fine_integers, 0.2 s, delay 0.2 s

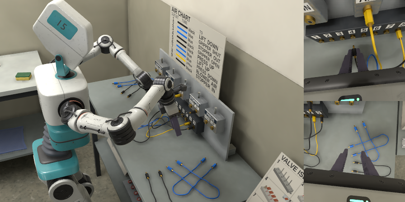R 480 -350 1078, 28 -4 -96, -14 -99 0, 45. L 610 41 935, 53 1 -85, 1 -100 -1, 14. Base. Camera -124 -1472 2010, 34 78 -52, 92 -39 1
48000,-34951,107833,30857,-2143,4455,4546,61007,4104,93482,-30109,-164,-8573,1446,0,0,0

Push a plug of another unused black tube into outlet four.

47998,-34957,107793,30866,-2147,4447,4546,63827,4127,92687,-30164,125,-8697,0,-3,1,0
